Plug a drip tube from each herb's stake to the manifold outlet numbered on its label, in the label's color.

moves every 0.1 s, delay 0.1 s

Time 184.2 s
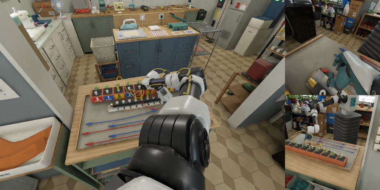C545 R547659396537588528548507413011t518529606i518566608m506543574r491540566l479539559e547575344 E434545

R508518500
R500511498
hold
R498498497
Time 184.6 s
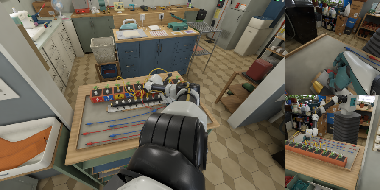C545 R554666398539588528549505413011t518529606i518566608m506543574r491540566l479539559e545589339 E434545

hold
R500498498500499500500
R501503499500492500500
R502508500500486499500
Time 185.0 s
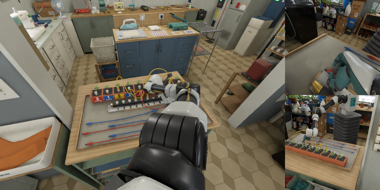C545 R554667398539588528551505414011t518529606i518566608m506543574r491540566l479539559e545590339 E434545

R502509499501486499500
R501508499501489500500
R500507499500493500500
R499506498500498500500
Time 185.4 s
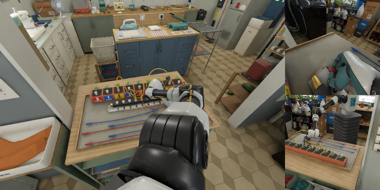C545 R555671399534587535565505425011t518529606i518566608m506543574r491540566l479539559e548591336 E434545

hold
hold
R500499498t499500501
hold
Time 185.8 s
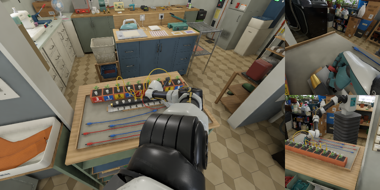C545 R555673399533587536567505426011t518529606i518566608m506543574r491540566l479539559e548593335 E434545

hold
Rt499504501i500495500
hold
Ri500495500
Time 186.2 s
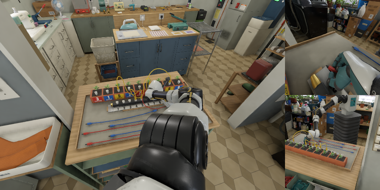C545 R555673399533587536567505426009t518530606i518563608m506543574r491540566l479539559e548593335 E434545

Ri501495500
Rt499503500i500499500
R501500498t499503500
Rt499500499i500498499
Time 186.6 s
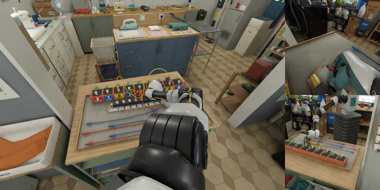C545 R555673400533587536567505426005t518532607i518561608m506543574r491540566l479539559e548593336 E434545

Rt500502499i501495498m500500498r500501498l500500499
Rt500502499m500500497r500500497l500500497
Rt500503499i501495498m500500497
Rm500500497r500500497
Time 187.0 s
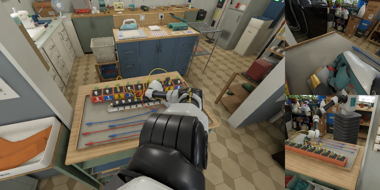C545 R555673399533587536567505426004t518532606i518559608m506543572r491540564l479540558e548593335 E434545

Rt499503499m500500497l500501498
R500498499
R500494498i501495498r499501498
R500491496500502500500t500504499i501494498m500501498l500500499
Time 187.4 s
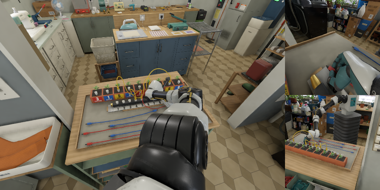C545 R555673399533587536567505426003t518533605i518559608m506543568r491540561l478540555e548593335 E434545

R502491491500508500500i501494497m500501498r500501498l500500498
R505493486500513500500t500503499i500496499m500500497r500501497l500501498
R506495483500517500500i500497499m500500498r500501498
R506496483500519500500m500500499
